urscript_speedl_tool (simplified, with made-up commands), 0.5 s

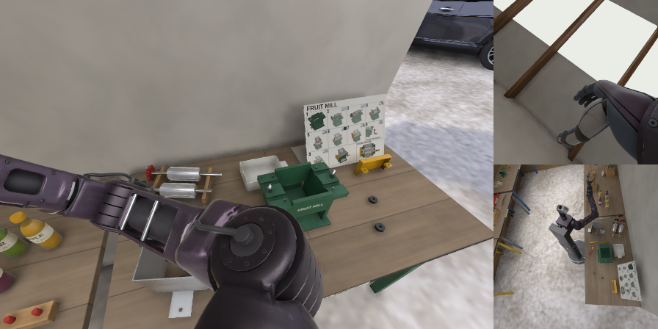R -448 -68 160, -44 -69 57, 1 -64 -77, 64, tips 13 1 104, 18 78 105, 3 78 105, -10 78 102, -24 79 90. Base. Head -76 44. Camera 685, 0 69 72, 100 0 0

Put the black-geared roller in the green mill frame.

speedl(in_tool([0.063, -0.288, 0.037, 0.78, 0.25, 0.25]), a=5)
rq_move(51)
set_thumb([0.000, 0.000, 0.000])
set_index([0.000, 0.000, 0.000])
set_middle([0.000, 0.000, 0.000])
set_ring([0.000, 0.000, 0.000])
set_little([0.000, 0.000, 0.000])
set_base([0.000, 0.000, 0.000])
set_head([0.00, 0.00])
